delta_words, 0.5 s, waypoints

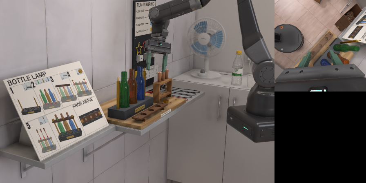R 90 364 1771, -7 93 -36, -93 -19 -30, 64. Camera 586, 0 26 97, 100 -2 0

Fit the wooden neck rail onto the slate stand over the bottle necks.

R down 89 near 6 tipnear 22 cw 33 tipright 7
